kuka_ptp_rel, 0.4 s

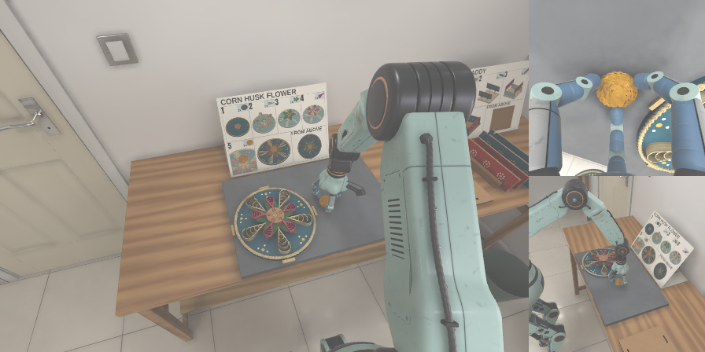R joints 18 42 99 5 32 -118, 467 -168 36, -1 0 -100, -11 99 0, 44, tips 0 -30 146, 26 15 146, -27 15 146. Torso joints 269. Base. Camera 47 188 755, 62 -19 -76, -29 -96 0

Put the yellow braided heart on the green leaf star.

PTP_REL {A1 -1.20, A2 -5.39, A3 1.98, A4 -0.70, A5 3.35, A6 1.90}
GRIP(29.5)
